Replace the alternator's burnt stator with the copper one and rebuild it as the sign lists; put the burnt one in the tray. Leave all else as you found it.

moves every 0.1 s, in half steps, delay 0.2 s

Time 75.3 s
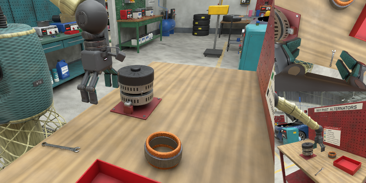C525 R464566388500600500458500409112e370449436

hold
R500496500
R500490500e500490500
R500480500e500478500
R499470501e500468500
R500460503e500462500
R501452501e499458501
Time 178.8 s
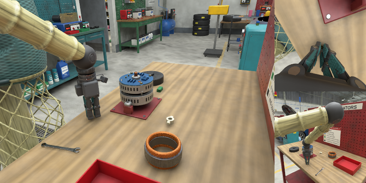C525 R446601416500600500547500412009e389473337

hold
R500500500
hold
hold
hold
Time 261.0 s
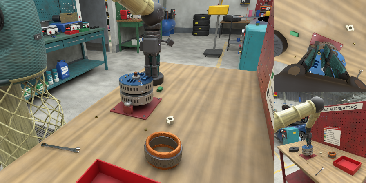C525 R508568442500600500460500409017e425454377

R500500511500402500500
R499500513500392500500e501532482
R496500513500390500500e501530482
R495500511500390500500e500530480
R493500510501390501500e498528482
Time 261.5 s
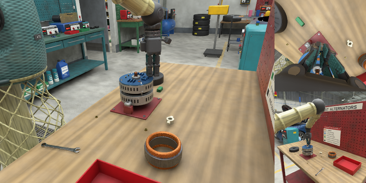C525 R508568444500600499533499406009e426460374

R492500509501392501500e497528480
R490500507501392501500e495524482
R489500506501396501500e494524480
R490502504501410501500e495520485
R494502503501450501500e498510493
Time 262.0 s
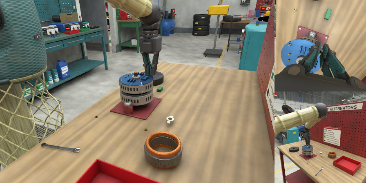C525 R506568446501600500598499479009e425467369

hold
hold
R503502503500542500510e501496504
R507502501500584500508
R510500498500604500500e505480515
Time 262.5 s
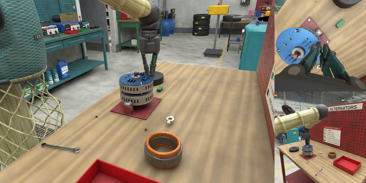C525 R505568446500600500599500510009e425468368

R510500498500608500500e505480515
R510500496500610500500e502476516
R508500491500608497500e500476514
R504500490499610499500e499476513
R503500491500610500500e499472516
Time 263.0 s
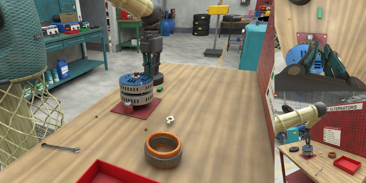C525 R508568445500600500562500421017e426462372

R503500491500608500500e499470518
R501500490500604500500e497470517
R500500492499582499500e496474513
R499500496499542499500
R499500501500492500489
